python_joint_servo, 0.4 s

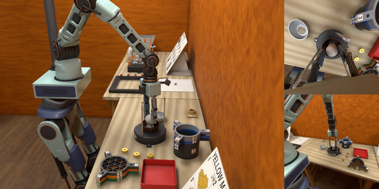R joints 51 42 39 114 -42 39 -15, 452 -147 108, 0 0 -100, 50 -87 0, 55. Torso joints 419. Base. Camera 505 -1315 718, -7 92 -39, 100 7 -1
arm.servo_j([0.882, 0.734, 0.677, 1.983, -0.725, 0.679, -0.264])
arm.gripper.move(0.055)
torso.move(0.419)
base.move(0.000, 0.000, 0.000)

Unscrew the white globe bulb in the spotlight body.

arm.servo_j([0.707, 0.660, 0.452, 1.984, -0.492, 0.602, 0.517])
torso.move(0.417)
